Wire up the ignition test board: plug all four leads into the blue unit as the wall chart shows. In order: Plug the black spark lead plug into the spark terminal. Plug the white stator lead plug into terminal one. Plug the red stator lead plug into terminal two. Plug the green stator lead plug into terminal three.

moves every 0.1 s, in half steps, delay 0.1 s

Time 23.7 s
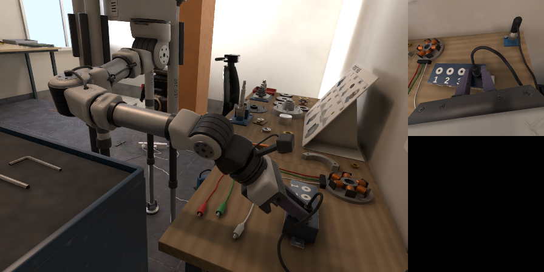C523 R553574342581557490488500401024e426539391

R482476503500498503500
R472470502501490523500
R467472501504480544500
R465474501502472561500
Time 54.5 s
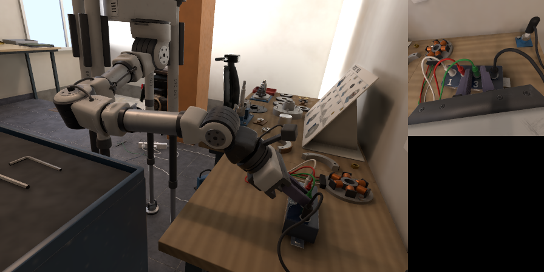C523 R557573351582557490488500401021e427547392

hold
R492490501
R482478503
R466454505500500503500
R455434506501500508500
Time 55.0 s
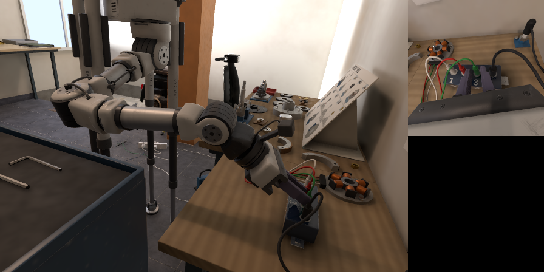C523 R554569351581558490488500401021e423545393

R449414506502500515500
R451406504504500522540
R455406506503498527540
R459410504503500527540
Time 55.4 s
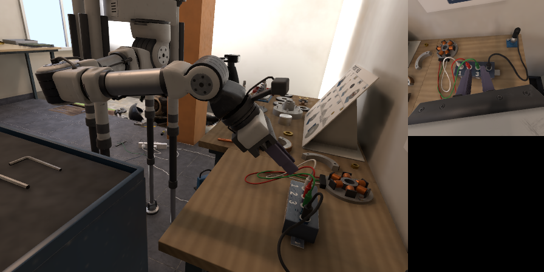C523 R544550352572569491488500401021e419528391

R466424505503500521540
R475442504502500513540
R485466502502500507528
R492480501
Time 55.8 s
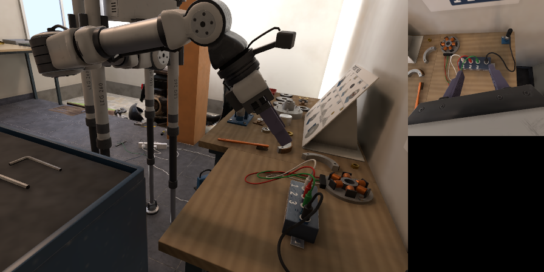C523 R538538353564576492488500401070e419516391

hold
R499498499
hold
hold
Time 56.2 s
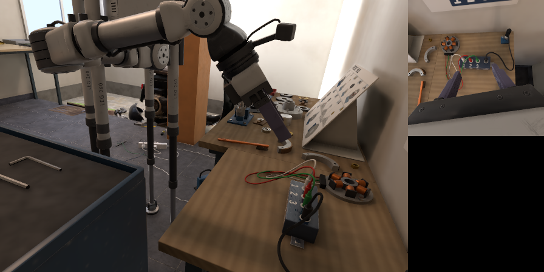C523 R538537353564576492488500401070e419515391

hold
hold
hold
hold
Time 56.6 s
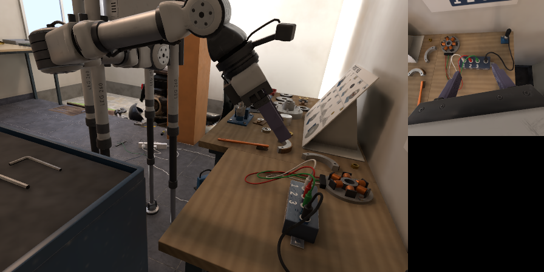C523 R538537353564576492488500401070e419515391

hold
hold
hold
